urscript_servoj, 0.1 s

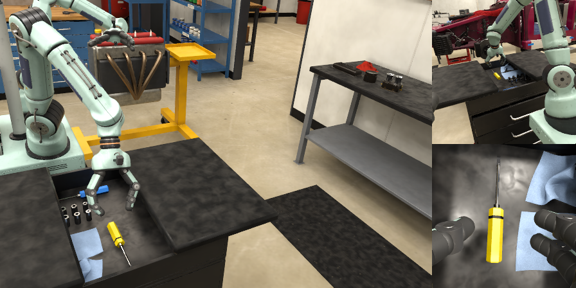R joints 28 -5 -36 120 -68 39 147, 166 -757 1015, -12 -49 -86, -99 2 13, 66, tips 0 -45 177, 15 43 178, -15 43 178. L joints 7 14 8 108 18 117 -70, 410 46 1287, -38 -92 -7, -93 38 -1, 152, tips 0 92 177, 15 -91 178, -15 -91 178. Torso joints 491. Camera -62 -1660 1748, 47 74 -48, 86 -50 8
servoj([0.4885, -0.0809, -0.6298, 2.0862, -1.1937, 0.6800, 2.5646]) # right
rq_move(145) # right
set_thumb([0.000, -0.045, 0.177]) # right
set_index([0.015, 0.043, 0.178]) # right
set_middle([-0.015, 0.043, 0.178]) # right
servoj([0.1290, 0.2489, 0.1467, 1.8918, 0.3104, 2.0379, -1.2171]) # left
rq_move(0) # left
set_thumb([0.000, 0.092, 0.177]) # left
set_index([0.015, -0.091, 0.178]) # left
set_middle([-0.015, -0.091, 0.178]) # left
set_torso([0.491])

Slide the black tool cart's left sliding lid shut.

servoj([0.4512, -0.1278, -0.5622, 2.0159, -1.1798, 0.8638, 2.4561]) # right
rq_move(111) # right
set_thumb([0.000, -0.057, 0.177]) # right
set_index([0.015, 0.054, 0.178]) # right
set_middle([-0.015, 0.055, 0.178]) # right
servoj([0.1281, 0.2510, 0.1461, 1.8897, 0.3118, 2.0359, -1.2147]) # left
